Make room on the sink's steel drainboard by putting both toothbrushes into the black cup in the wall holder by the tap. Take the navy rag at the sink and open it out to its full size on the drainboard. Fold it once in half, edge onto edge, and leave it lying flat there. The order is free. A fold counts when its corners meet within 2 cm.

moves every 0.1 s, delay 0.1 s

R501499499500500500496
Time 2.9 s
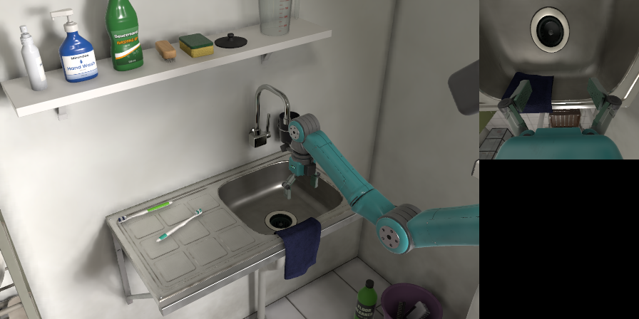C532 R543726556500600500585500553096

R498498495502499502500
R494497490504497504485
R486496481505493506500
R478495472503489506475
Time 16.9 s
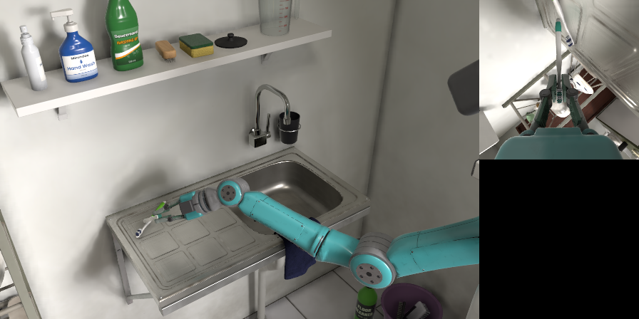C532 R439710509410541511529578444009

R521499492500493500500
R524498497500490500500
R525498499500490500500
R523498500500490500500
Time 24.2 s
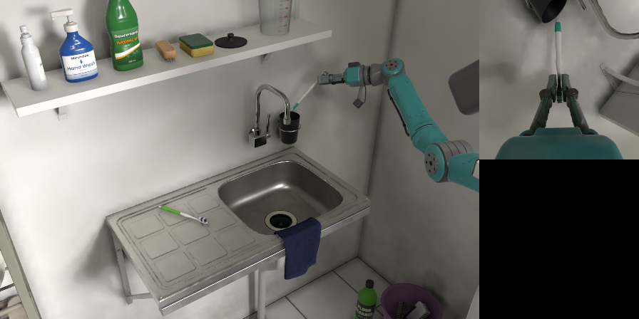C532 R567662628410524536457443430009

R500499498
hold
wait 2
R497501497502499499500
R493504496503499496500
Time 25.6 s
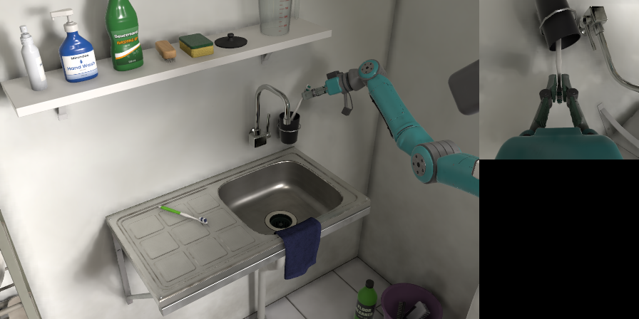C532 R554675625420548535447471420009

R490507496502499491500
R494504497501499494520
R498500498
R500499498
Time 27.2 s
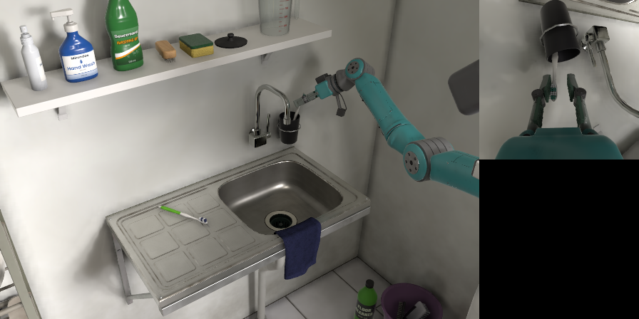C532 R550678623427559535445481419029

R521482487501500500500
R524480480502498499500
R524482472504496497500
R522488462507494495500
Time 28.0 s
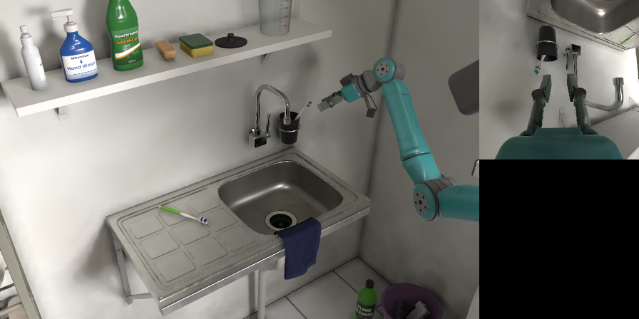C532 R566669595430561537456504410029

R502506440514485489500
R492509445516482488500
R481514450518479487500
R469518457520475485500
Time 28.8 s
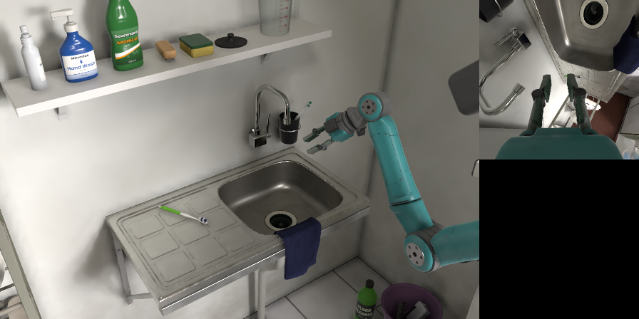C532 R546683554435569531527559424029

R453523469523471486500
R451523474523471486500
R449522481523471486500
R446522487523470486500
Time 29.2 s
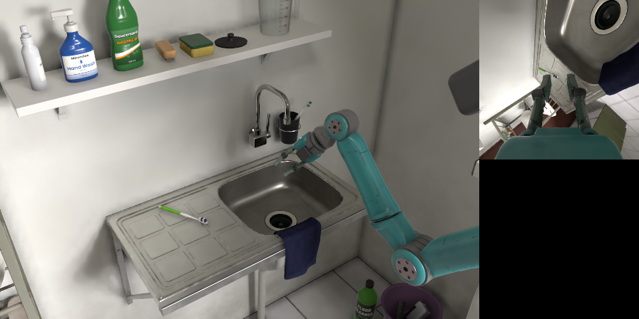C532 R524694543439574527567567468029

R445522492523470487500
R444521495524471487500
R444521496524471486500
R445521496522471486500
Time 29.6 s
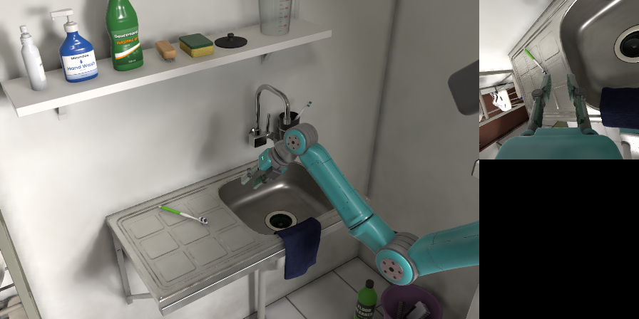C532 R500704540443578527582552524029

R446520497521472487500
R448518497519475489500
R451516497516478491500
R454513498513482492500
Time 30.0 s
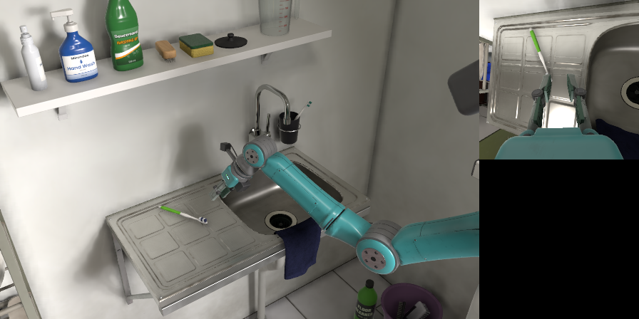C532 R476714539448581528571523567029

R458511500511485493500
R464509500509488495500
R470507500507490497500
R479504501505493498500
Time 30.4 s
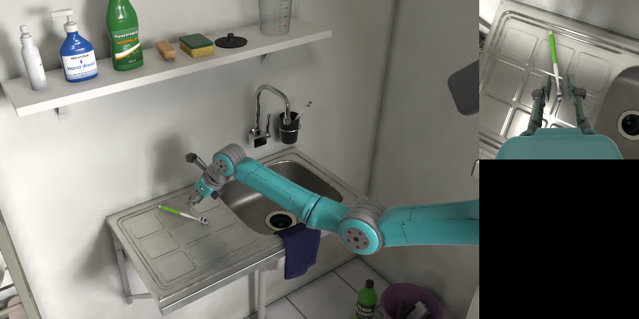C532 R458720538450582529555504583029

R488501501503496498500
R496499501
R500498500
R501498500500500501500
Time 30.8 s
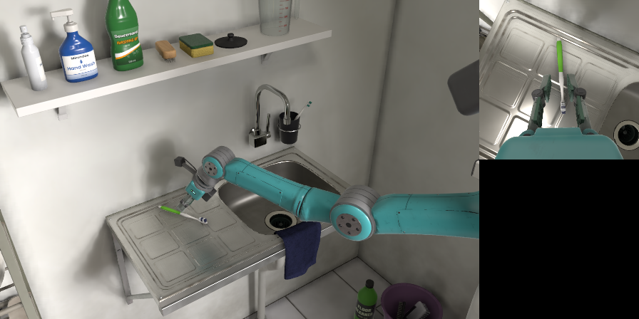C532 R452721539451582529551500586029

hold
hold
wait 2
R502498500
R502498501
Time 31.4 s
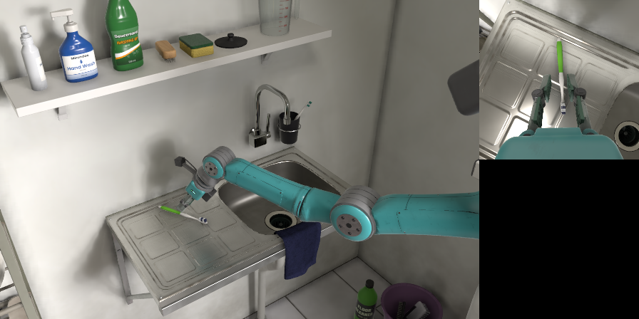C532 R452721539450582529550500586029

hold
hold
hold
R502501499
R502505499
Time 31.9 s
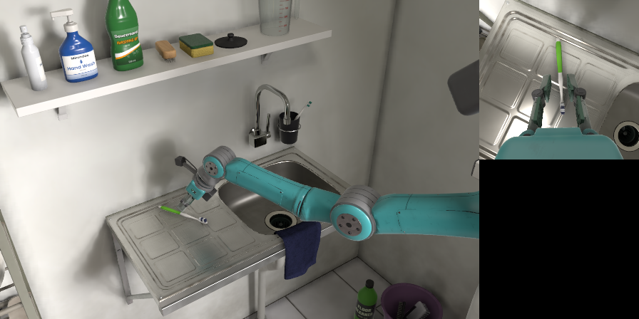C532 R452721539450582529550500586029

R503510500
R503514500
R503516500
R502513500
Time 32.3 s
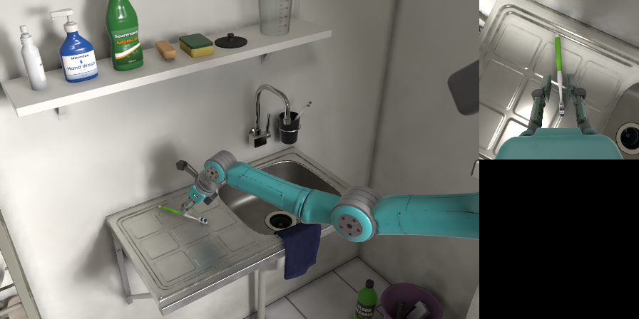C532 R453726539450582529551500586029

R502508500
R502504499
hold
hold
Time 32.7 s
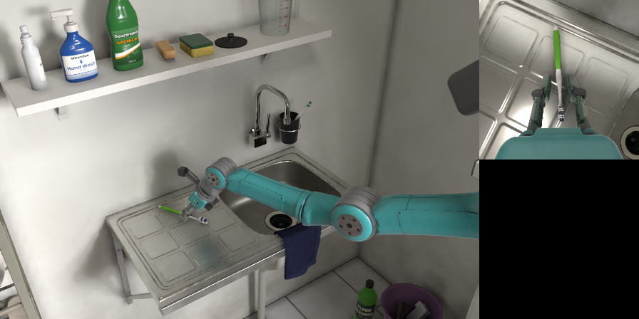C532 R453731539450582529551500586029

R501498499500500500471
hold
hold
hold
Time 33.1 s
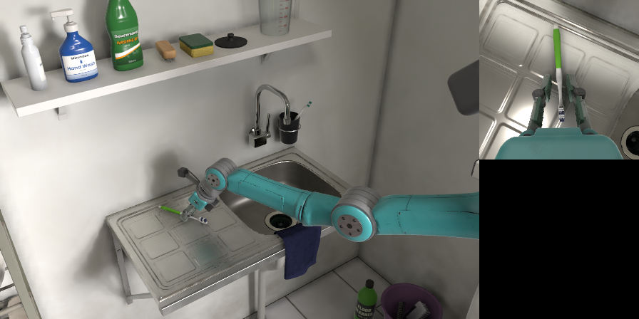C532 R453731539450582529551500586022

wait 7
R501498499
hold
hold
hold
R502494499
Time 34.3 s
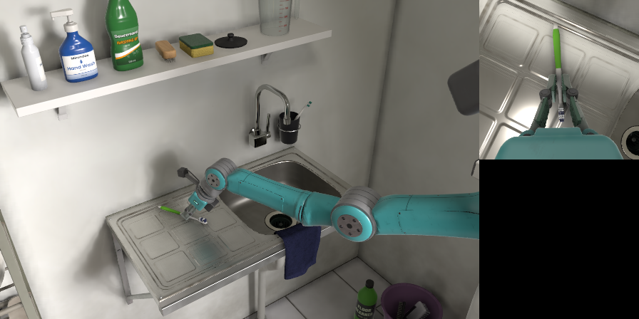C532 R453731539450582529551500586009

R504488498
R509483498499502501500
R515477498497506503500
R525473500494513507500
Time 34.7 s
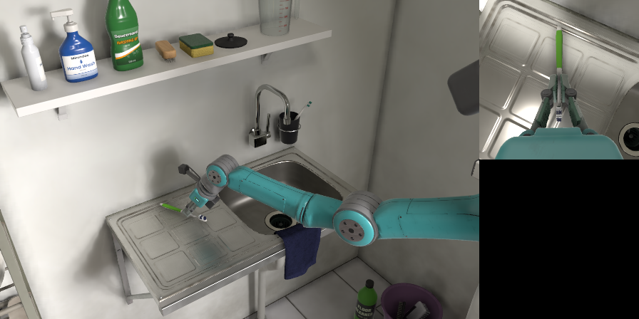C532 R455727539450582529551501586006

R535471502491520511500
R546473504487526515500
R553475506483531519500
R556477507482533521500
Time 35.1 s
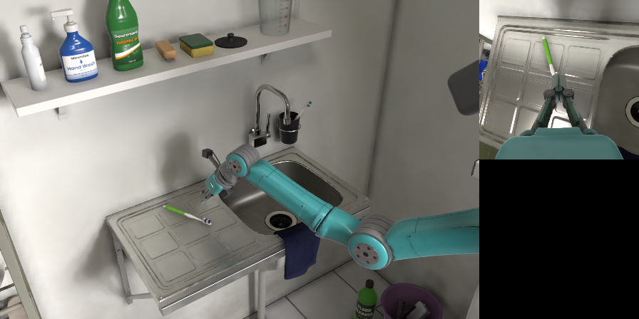C532 R469715539446577533571521567000

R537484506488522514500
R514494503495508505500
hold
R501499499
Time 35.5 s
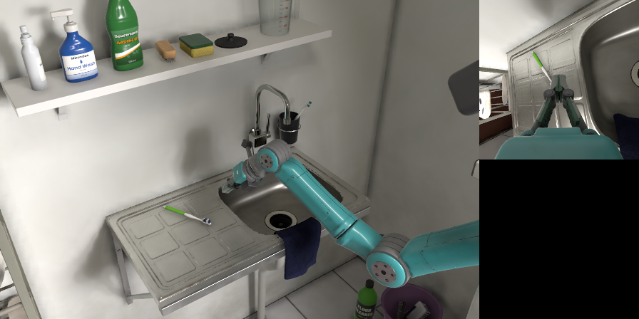C532 R485709541442572538581546537000

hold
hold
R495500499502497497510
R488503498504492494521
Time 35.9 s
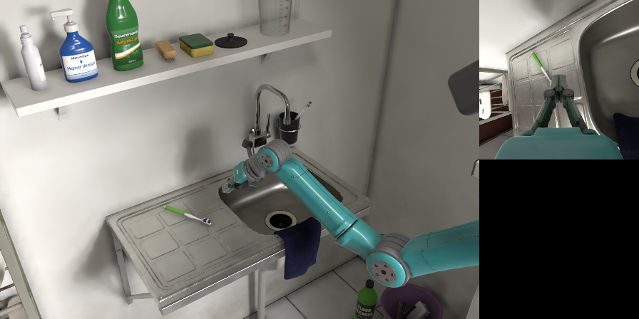C532 R485709541442572538581546536000

R477506497507486490500
R469510497509480486530
R462514497511477483500
R459517496511475483504
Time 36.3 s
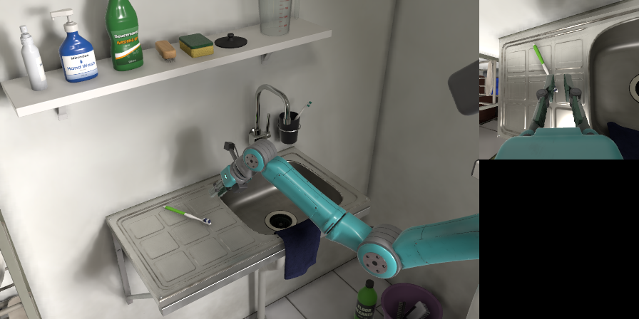C532 R475713540446577534577529556027

R462518496509477486500
R470516497507482489500
R479511498505487492500
R488505498503492496500
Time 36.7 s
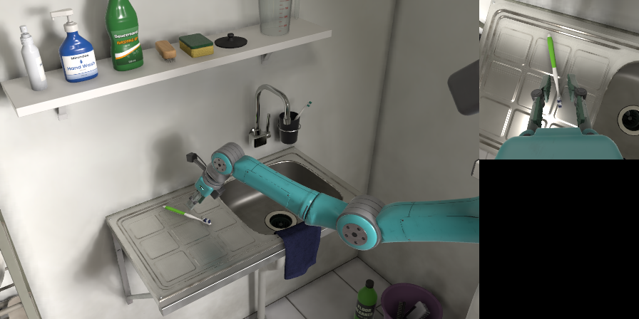C532 R459721540454584528558505581031

R495502498501496498500
hold
hold
hold
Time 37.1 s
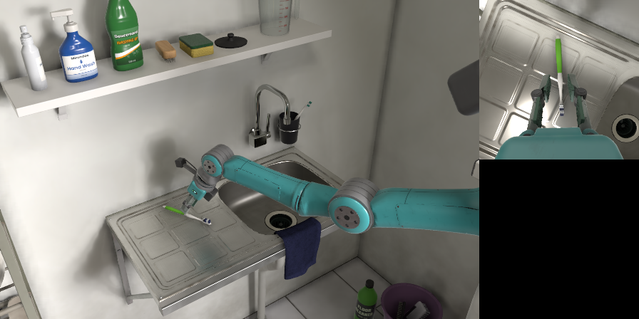C532 R455723539456586527552500586031

hold
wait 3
R502503500
R502508500500500500497
R502513500
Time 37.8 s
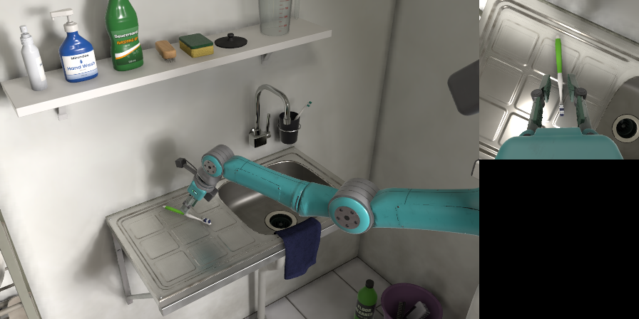C532 R455724539456586527552500585031

R502516499
R502512499
R501506500
hold
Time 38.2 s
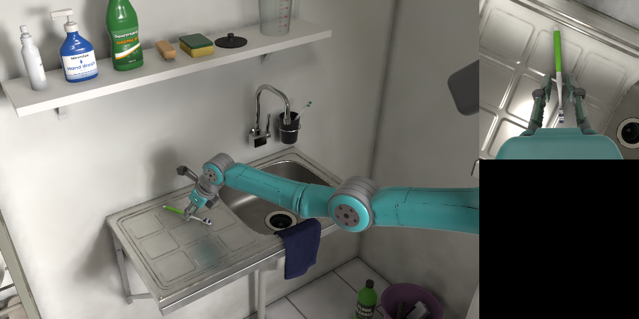C532 R455731539456586526552500586028

hold
hold
R502500499500500501490
R502500499500500501490
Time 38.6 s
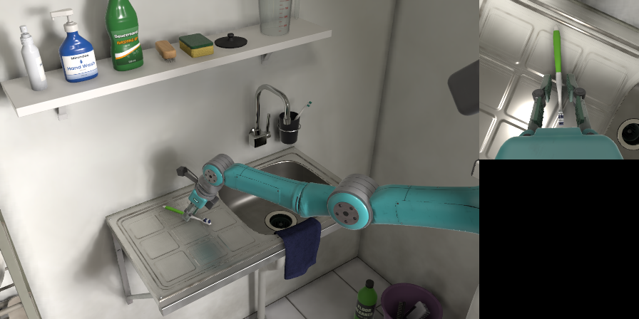C532 R455731539456586527552500586028

R502500499500500500472
hold
hold
hold
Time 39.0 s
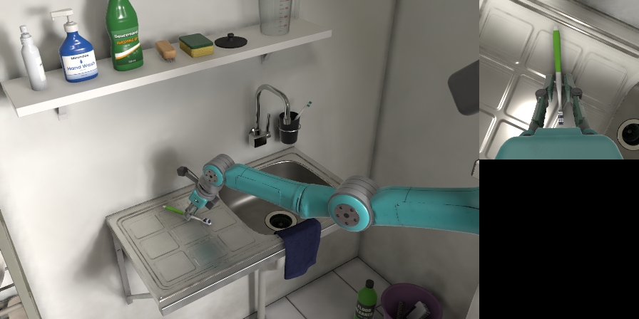C532 R455731540456586527552500585018

hold
hold
hold
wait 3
R502496498
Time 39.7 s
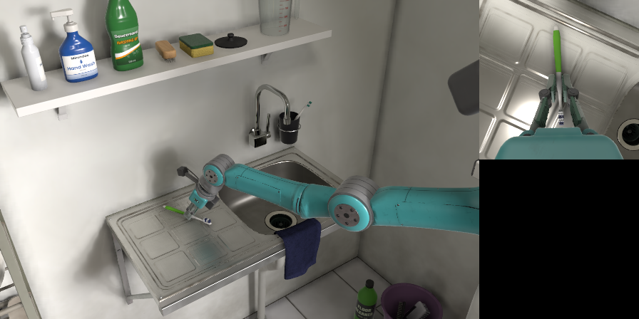C532 R455731540456586527552500585010

R503491497
R504483497
R505479497
R505481498
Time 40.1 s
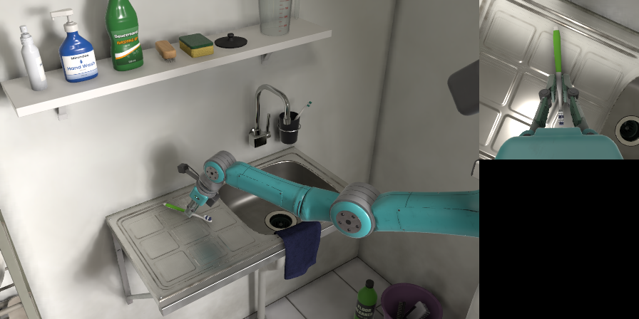C532 R456727539456586527552500585010

R504488498
R502493499
hold
hold
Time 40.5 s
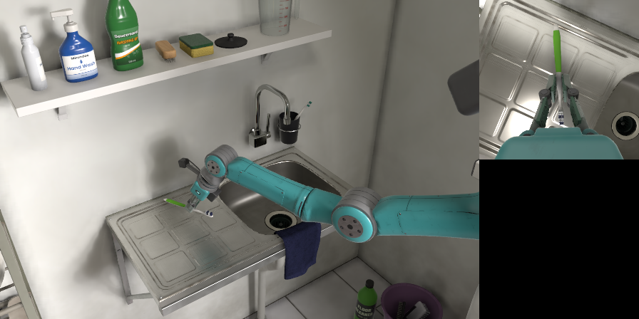C532 R457723538456586527552500585010

hold
hold
R501498499
hold
R500498499
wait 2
R502498499
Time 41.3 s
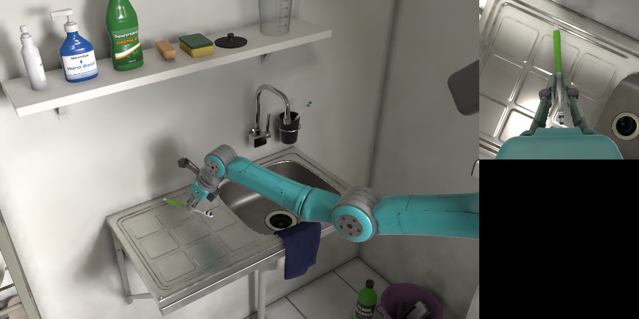C532 R457723538456586527552500585010

R504496499500501500500
R507494500500502501500
R514491501498505503500
R524486502496511506500
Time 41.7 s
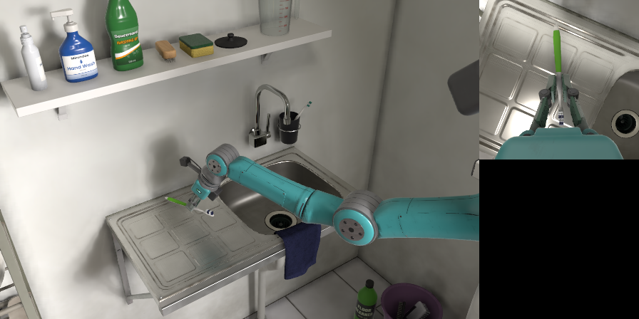C532 R459722538456585527554501584010

R534481503493519511500
R544478505489526515500
R550476507486531519500
R554474508484534522500
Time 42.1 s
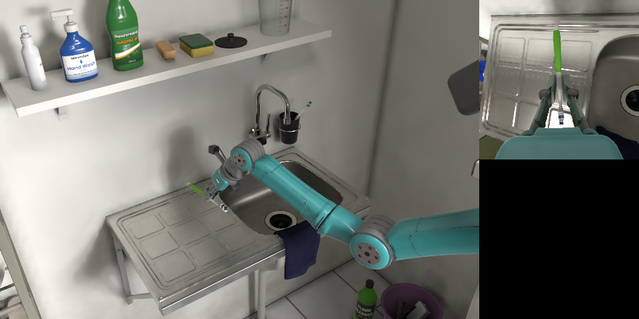C532 R475713540449580532575523562010

R556474508482535524500
R556474508481535525500
R556474508480535526500
R556473509480534527500
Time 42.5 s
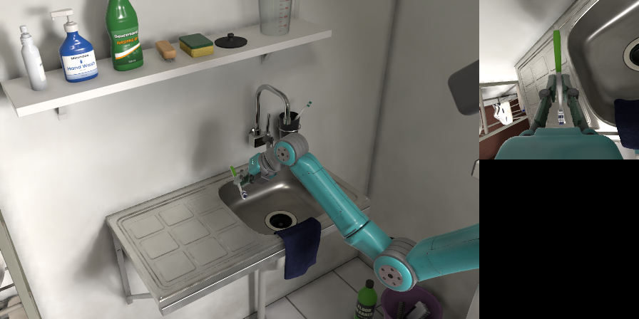C532 R498702542441569541578562509010

R556473510480532527500
R555473513481531527500
R552473518481529527500
R549472523482527527500
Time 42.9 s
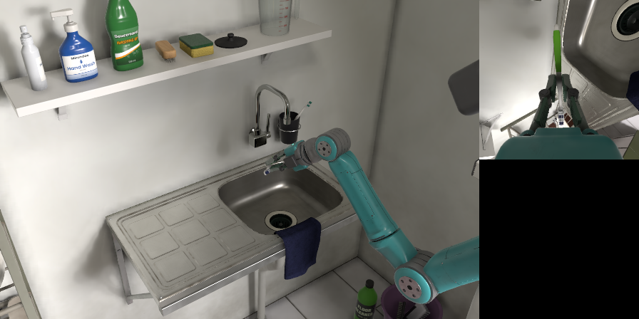C532 R522691547437557552539582458010

R548471528484526527500
R546472532485525526500
R543472535486523526500
R539472537487521526500
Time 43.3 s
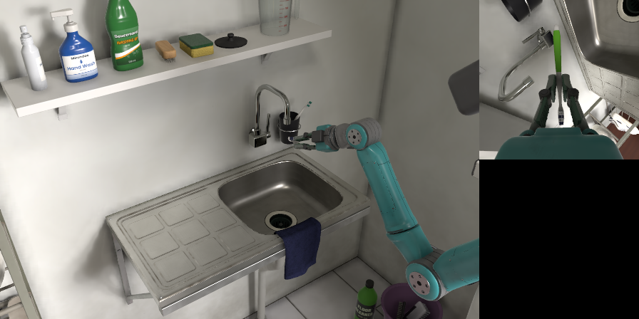C532 R543679560438546564485573433010

R532473540487519526500
R522474543488516525500
R510477546489513523500
R497481547491510521500
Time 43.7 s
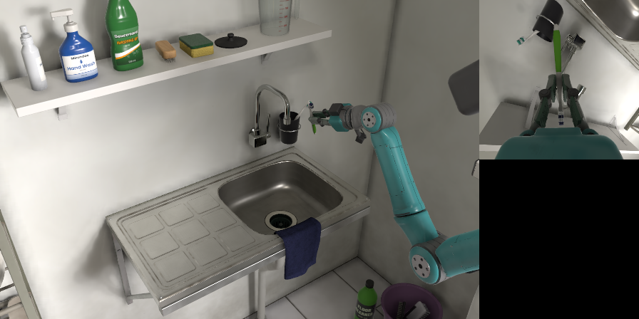C532 R555668578440535572444546431010

R486486546494507516500
R480490542496504510500
R478494535498502505500
R478497528500501502500
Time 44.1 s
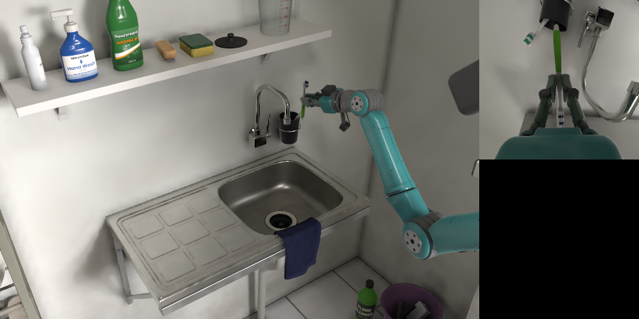C532 R549663598440529575430526433010

R481498520
R487499513
R492499506
hold
